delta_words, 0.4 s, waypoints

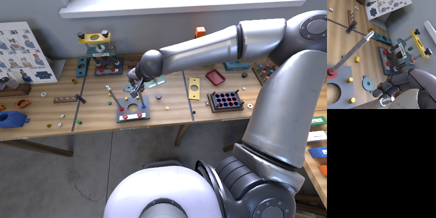R -104 430 319, 1 100 -2, -72 2 69, 23, tips 13 21 104, 19 57 106, 5 57 105, -8 34 55. Base. Head -6 63. Camera 616, 0 89 45, 100 0 0

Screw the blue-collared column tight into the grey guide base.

R up 2 away 2 tipaway 1 ccw 17 tipleft 1 open 1t499500500i500500500m500500500r500500500 B500500500 E500499
